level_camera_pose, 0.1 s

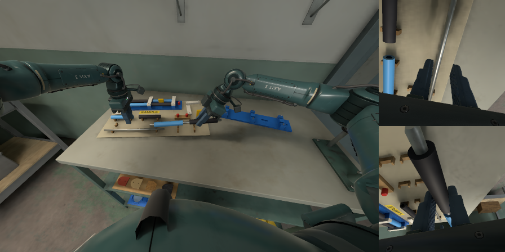R 41 350 397, -53 85 -3, 9 2 -100, 19. L -276 378 445, 0 100 -1, 3 -1 -100, 26. Base. Head -11 44. Camera 1273, 0 69 72, 100 0 0
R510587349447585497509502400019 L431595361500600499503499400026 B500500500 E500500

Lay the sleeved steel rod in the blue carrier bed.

R525588353447585501503503400000 L430596363500600500501500400026
